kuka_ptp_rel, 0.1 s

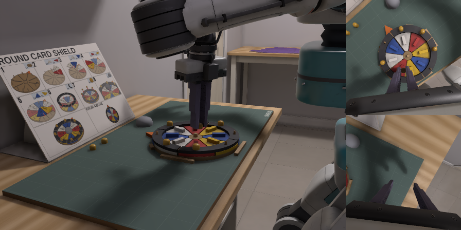R joints 94 43 -107 79 -84 78 19, 539 -291 104, -1 0 -100, 27 -96 0, 71. L joints 74 36 -86 122 -107 90 56, 362 105 88, 5 -2 -100, -48 -87 -1, 16. Torso joints 309. Base. Camera 66 874 359, 42 -86 -29, -90 -43 -2

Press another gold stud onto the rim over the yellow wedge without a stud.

L: PTP_REL {A1 -0.92, A2 0.17, A3 -0.73, A4 2.84, A5 -1.29, A6 0.32, A7 2.67}
L: GRIP(0.0)
